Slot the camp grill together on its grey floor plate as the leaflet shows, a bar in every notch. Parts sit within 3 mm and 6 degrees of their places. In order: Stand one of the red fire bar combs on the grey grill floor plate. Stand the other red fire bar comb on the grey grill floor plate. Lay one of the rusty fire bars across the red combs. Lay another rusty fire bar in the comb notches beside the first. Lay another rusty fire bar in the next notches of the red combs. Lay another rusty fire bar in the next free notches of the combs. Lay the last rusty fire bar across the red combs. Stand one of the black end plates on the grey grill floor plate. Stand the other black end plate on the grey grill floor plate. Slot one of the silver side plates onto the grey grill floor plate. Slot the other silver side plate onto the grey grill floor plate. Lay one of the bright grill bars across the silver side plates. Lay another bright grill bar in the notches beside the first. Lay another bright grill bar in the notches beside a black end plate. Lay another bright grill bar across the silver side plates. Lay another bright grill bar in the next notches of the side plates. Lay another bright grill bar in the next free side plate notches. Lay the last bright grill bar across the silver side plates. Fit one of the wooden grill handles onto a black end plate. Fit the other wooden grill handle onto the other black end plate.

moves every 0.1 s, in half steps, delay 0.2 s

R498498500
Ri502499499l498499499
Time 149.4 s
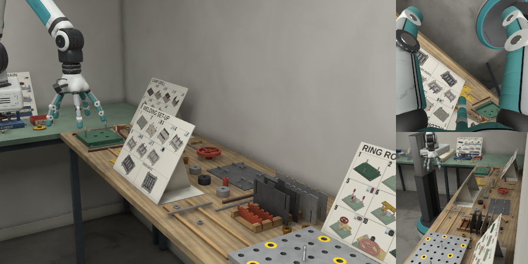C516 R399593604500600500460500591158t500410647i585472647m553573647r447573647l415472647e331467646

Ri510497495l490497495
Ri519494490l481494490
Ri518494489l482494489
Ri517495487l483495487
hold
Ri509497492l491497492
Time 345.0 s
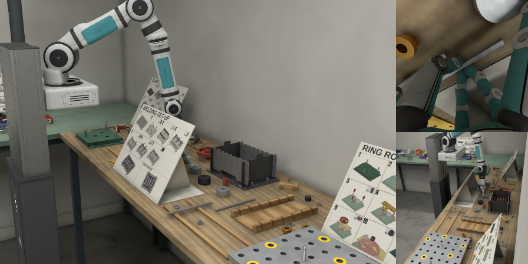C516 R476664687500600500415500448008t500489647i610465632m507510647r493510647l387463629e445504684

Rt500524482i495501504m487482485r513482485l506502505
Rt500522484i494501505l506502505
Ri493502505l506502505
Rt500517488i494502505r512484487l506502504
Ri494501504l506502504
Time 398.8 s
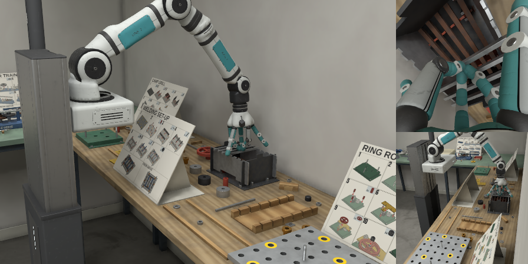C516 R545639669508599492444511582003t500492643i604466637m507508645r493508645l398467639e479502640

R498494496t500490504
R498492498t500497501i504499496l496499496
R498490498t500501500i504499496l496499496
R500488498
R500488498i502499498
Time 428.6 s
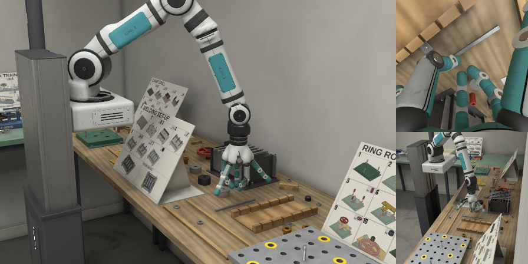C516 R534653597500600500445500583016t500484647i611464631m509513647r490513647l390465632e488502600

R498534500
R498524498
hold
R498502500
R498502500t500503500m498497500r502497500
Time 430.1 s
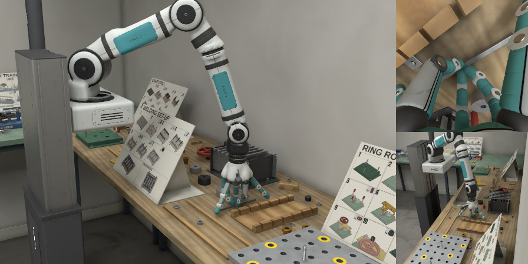C516 R534664597500600500445500583003t500491645i602467638m506508645r494508645l395466636e492509600

Rt500516488m488485487l506502504
Rt500517487i498501501m488484487
R498500498i496502503l506502503
R498496498i495502503l506502503
R498488500l506502503
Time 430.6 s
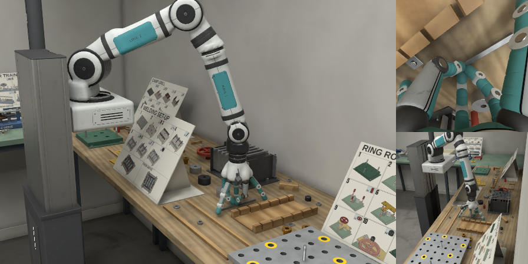C516 R534664597500600500445501583000t500495643i599468640m506507645r494507645l403469641e492509600

R498482500l505502503
R498466498i498501501l504501502
R498448498i497501501
R498426500
R498408502i497501501
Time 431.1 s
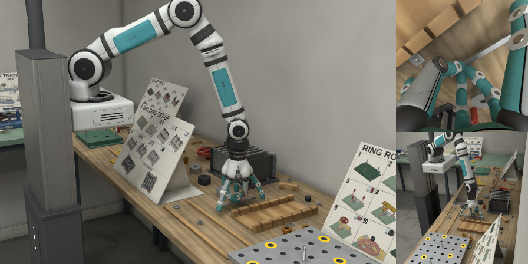C516 R534657597500600500445500583000t500494643i593470643m505507645r494507645l411471645e489503600

R502400516i497501501
R511404537498500500500
R522422562496500499500
R530446581496500497500
R534466594496500497500
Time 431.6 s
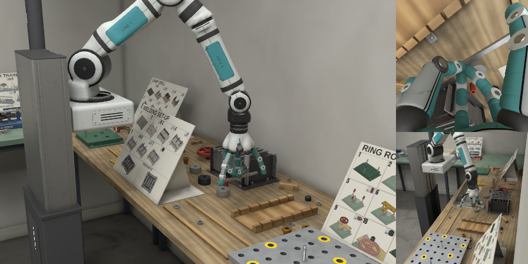C516 R536635603501600499445502583000t500494643i589471645m505507645r494507645l411471645e477488605

R535482598496498497500
R535488600496498497500
R535490600496500497500
R535490600493500495500
R535490598493498495500
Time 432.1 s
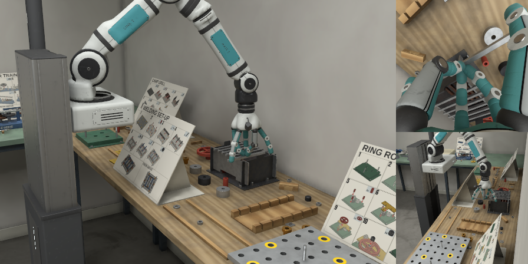C516 R546628629504600493444508583000t500494643i589471645m505507645r494507645l411471645e477490620

R531500589496498497500
R527522571498500496500
R518538546
R506542517
R500530500
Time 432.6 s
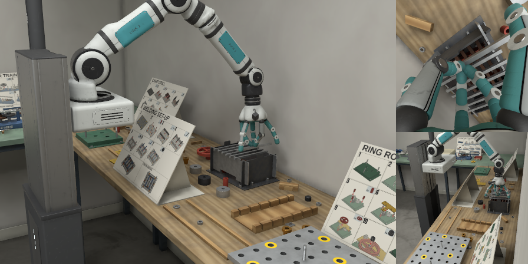C516 R555630652507599488444514582000t500494643i589471645m505507645r494507645l411471645e482500632

R498512496
hold
hold
hold
R500506498500498498500
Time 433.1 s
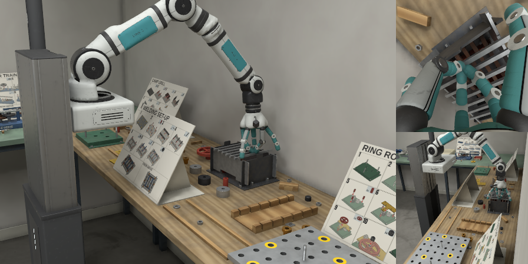C516 R556636653508599489444514582000t500494643i589471645m505507645r494507645l411471645e483502633

R500512498
R498514498
R498512498
R498506498
hold
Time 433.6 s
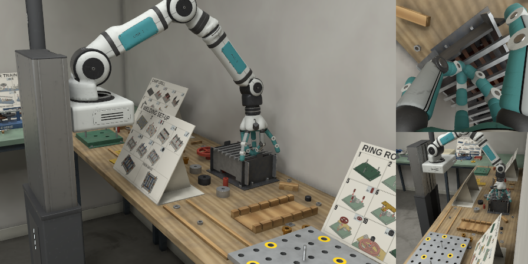C516 R556639653509599488444514581000t500494643i589471645m505507645r494507645l411471645e484504633

hold
Rt500516488i502499499m489486488r511487488l498499499
R498498500t500507495i511496494m494493494r506493494l489496494
Rt500496501i515495492m500502500r500502500l483495490
R498496500t500492503i518494488m503505502r498505502l487496492
R498494498t500491504i514496489m502505502r498505502l488496491
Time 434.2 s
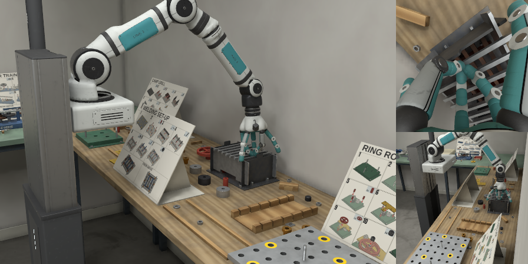C516 R556639653509599488444514581000t500493643i598468640m506506645r494506645l401468640e484504633

R498494498t500492503i509497492l491497492
R498494498t500495502l493498494
R498492498
R500490498l497499497
R500488498
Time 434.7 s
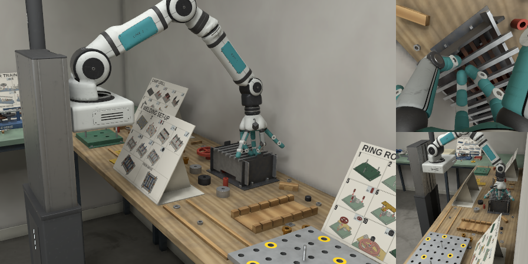C516 R556638653509599488444514581012t500484647i612464629m508511646r492511646l389464631e483503633

Rt500501500
Rt500502499
Rt500503499
hold
R498494498
R498478498
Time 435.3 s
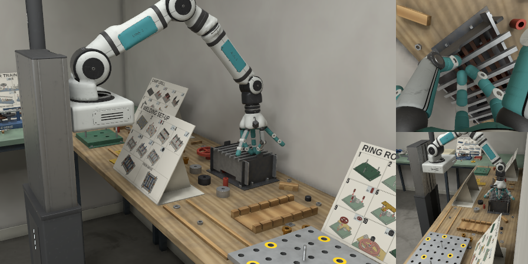C516 R556636653509599488444514581012t500486647i612463629m508511647r492511646l389464631e483503633

R499460496500502500500t500498500m501502500r499502500
R506452481502510502500t500495500m503504500r497504500
R511454462504520501500t500491500m505507500r495507500
R517468443504528501500t500491500m506508500r494508500
R520486435504534503500
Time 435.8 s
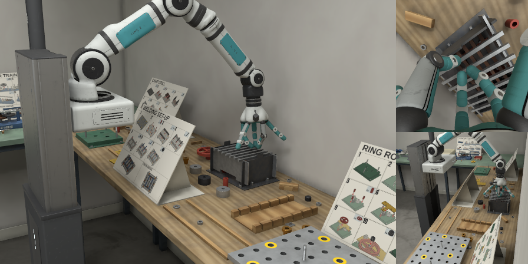C516 R557627650507599489450513586020t500481647i612463629m510515646r489515646l389464631e481497630

R529496440506536503500
R534496451506536503500
R540496465506536501500
R545494476506536501500
R553496485506536501500
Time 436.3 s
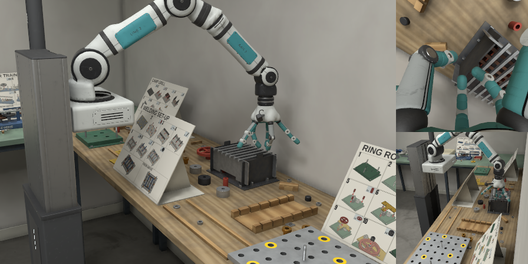C516 R565625636502600493481507598034t500475647i612463629m515520646r485520646l389464631e485500622

R558496493506534499500
R557496501506532499500
R553494505504530499500
R541496505504524499500
R529496504504516499500
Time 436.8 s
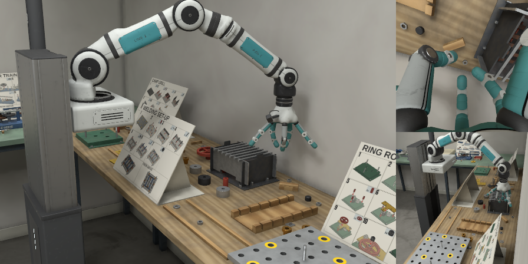C516 R582624635500600499515501599034t500475647i612463629m515521646r485521646l389464631e492512619

R514496502
R502498500500502498500
hold
hold
R500514498500504500500
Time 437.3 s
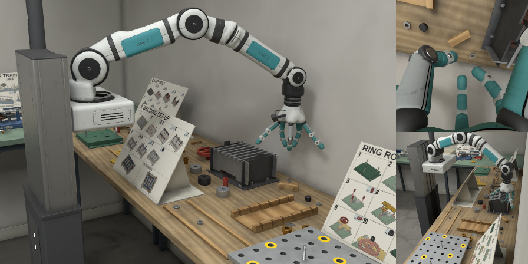C516 R584624635500600500520500598034t500475647i612463629m515521646r485521646l389464631e494516619

R504532498500508500500
R505554495500512500500
R505568493500514500500
R503580494500512500500
R501584496502510498500
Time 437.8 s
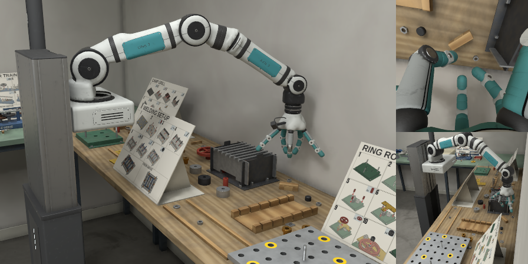C516 R586635634500600500528501596034t500475647i612463629m515521646r485521646l389464631e497524619

R499584496
R498578498500502500500
R498564500
R498550500
R498534498
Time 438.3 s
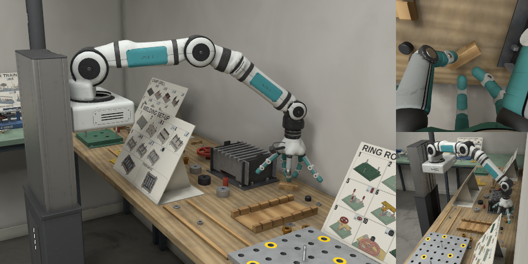C516 R586657634499600500532500595034t500475647i612463629m515521646r485521646l389464631e501541619

R498522498
R498510500
hold
hold
Rt500502500m499499500r501499500
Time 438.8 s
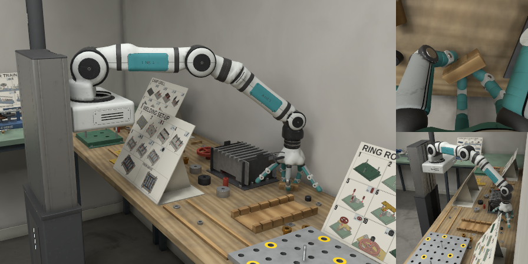C516 R586663634500600500532500595034t500475647i612463629m515521646r485521646l389464631e501547619

R498498498t500505500m497496500r503496500
hold
Rt500505500m497496500r503496500
Rt500505500m497496500r503496500
Rt500501500m497496500r503496500
Rt500507496i500500501m497495497r503495497l499500499
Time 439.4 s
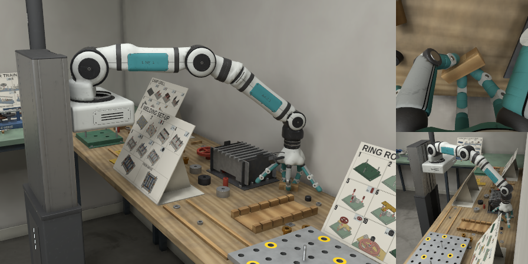C516 R586663634500600500532500595023t500481647i612463629m511516647r488516647l389464631e501547619

Rt500520487i497501503m490485489r510486489l501500501
Rt500531478i494502505m485478482r515478482l504501503
Rt500532475i494502505m485476480r514477481l506502505
Ri494502505m488476482r511477483l506502505
Ri494502505m490476483l506502505
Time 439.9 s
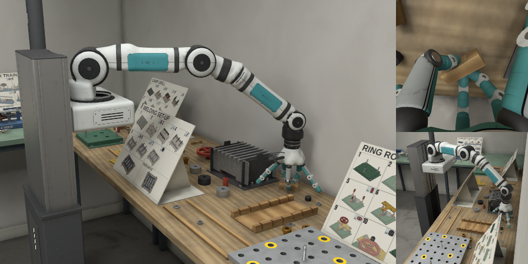C516 R586663634500600500532500595017t500483645i607465634m507515645r493515644l394465635e501547619

Ri494502504r510476483l506502505
Ri494502504m490475482r509476483l504501503
Ri494502504m491475482
R498496500i493502504r509475483
R498488500i493502504r508475483
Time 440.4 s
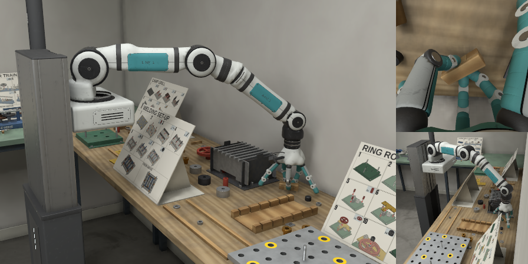C516 R586663634500600500532500595017t500483645i598468640m507515645r493515644l400467640e501547619

R498476498i493502504m492474482
R498460498
R498446498i496501502m493474483r507475484
R498426500
R496410501
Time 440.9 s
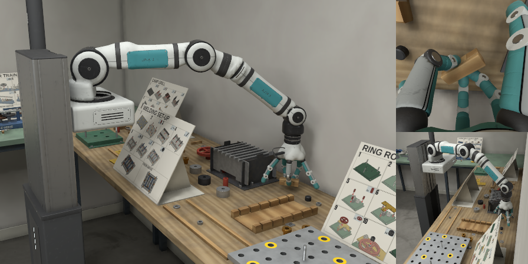C516 R586654634500600500532500595017t500483645i590471645m507514645r493514644l400467640e500540619

R488400500500494500500m493474483r506474484
R479402497500488500500
R467420494500478500500m494474483r505474484
R457442493500468502500
R451464494500464502500m495474484
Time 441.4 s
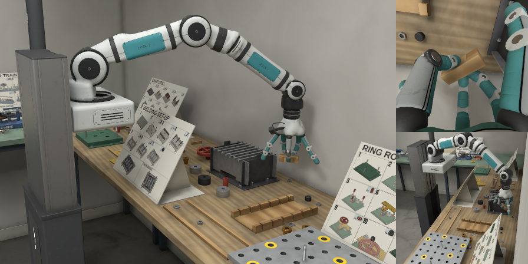C516 R583632633501600500524500597017t500483645i589471645m507514645r493514644l400467640e495518619

R451478494500464500500
R451486494500464500500m496473484r504474485
R453486496498464500500
R454488500498464500500
R456488504500466502500t500532475m497474484r503474485
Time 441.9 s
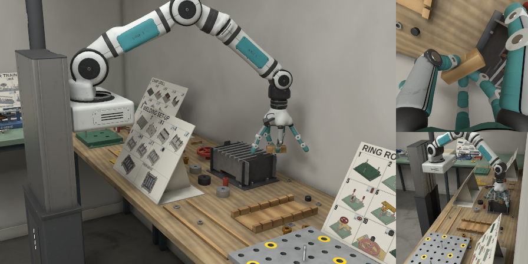C516 R569625632501600500486501599017t500483645i589471645m507514645r493514644l400467640e488503618

R461486511500466502500
R466486520500464500500
R475486539500464500500r501474485
R483492557500466502500
R493510557500472500500m498473484
